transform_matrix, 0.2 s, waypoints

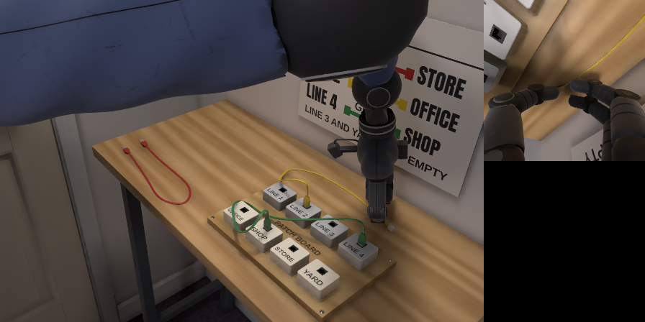R 536 -922 35, 9 -18 -98, 99 -6 10, 16, tips 0 -20 159, 15 18 160, -15 18 160. Base. Camera -203 -790 605, 82 15 -55, 19 -98 1
matrix: 0.080 0.993 0.088 0.536 0.982 -0.063 -0.180 -0.922 -0.174 0.100 -0.980 0.035; gripper: 0.016; thumb: 0.000 -0.020 0.159; index: 0.015 0.018 0.160; middle: -0.015 0.018 0.160
base: 0.000 0.000 0.000

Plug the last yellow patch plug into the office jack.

matrix: 0.297 0.954 0.035 0.535 0.938 -0.285 -0.195 -0.922 -0.176 0.091 -0.980 0.035; index: 0.015 0.019 0.160; middle: -0.015 0.018 0.161
